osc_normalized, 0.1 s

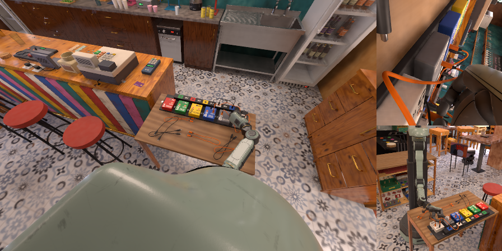R 776 102 83, 94 9 -34, -9 100 2, 0, tips 22 43 128, 25 67 131, 8 54 76, -14 52 67. Base. Head 38 57. Camera 86 43 817, 44 34 -83, 61 -79 0

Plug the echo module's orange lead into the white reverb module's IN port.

[0.001, 0.005, -0.004, 0.000, 0.000, 0.000, 1.00, 0.000, 0.000, 0.000, 0.000, 0.000, 0.000, 0.000, 0.000, 0.000, 0.000, 0.000, 0.000, 0.000, 0.000, 0.000, 0.000, 0.000]
